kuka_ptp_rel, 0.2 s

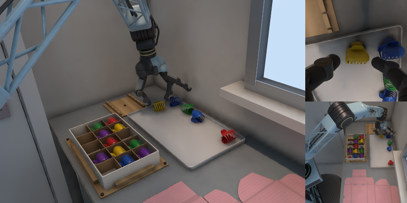R joints 7 51 22 80 -29 51 68, 868 62 61, 8 -8 -99, 72 -68 11, 54, tips 0 -40 176, 30 122 159, 0 37 178, -30 124 157. Torso joints 458. Base. Camera 47 -392 527, 77 45 -46, 47 -88 -8

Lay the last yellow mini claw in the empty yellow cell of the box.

PTP_REL {A1 -0.15, A2 0.64, A3 -0.37, A4 0.01, A5 -0.13, A6 -0.72, A7 0.07}
GRIP(53.5)
